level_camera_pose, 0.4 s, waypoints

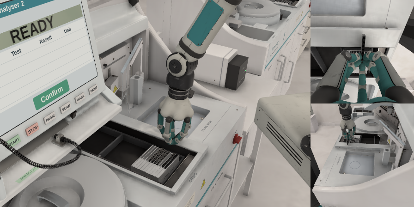R 81 701 944, -4 100 -7, 12 -6 -99, 7, tips 0 -14 146, 14 -3 145, 5 6 147, -7 10 146, -9 -3 146. Camera 792, 2 52 85, 100 -4 0
R520675486496600493512494401007t500500500i500500500m500500500r500500500l500500500

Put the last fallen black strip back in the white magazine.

R512676472495600493514493401000t500509495i489501494m489488490r508492494l510509493
